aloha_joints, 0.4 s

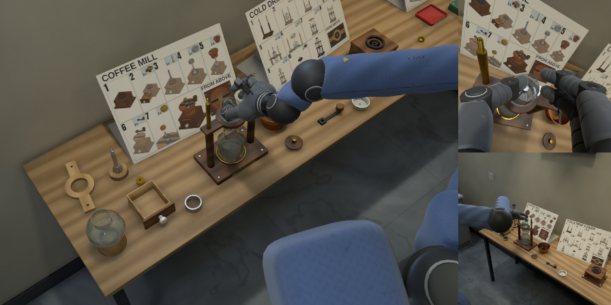R joints 101 74 -111 129 -45 -47 -160, 771 -428 1063, 79 -9 -61, 14 -94 32, 19, tips 0 -22 177, 15 18 177, -15 20 178. Torso joints 754. Base. Camera 51 143 2059, 47 -36 -81, -61 -79 0
[1.770, 1.286, -1.944, 2.245, -0.786, -0.825, -2.792, 0.12, 0.000, -0.022, 0.177, 0.015, 0.018, 0.177, -0.015, 0.020, 0.178, 0.754, 0.000, 0.000, 0.000]

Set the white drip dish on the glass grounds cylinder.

[1.801, 1.326, -1.919, 2.289, -0.911, -0.806, -2.682, 0.14, 0.000, -0.022, 0.177, 0.015, 0.020, 0.177, -0.015, 0.021, 0.179, 0.754, 0.000, 0.000, 0.000]
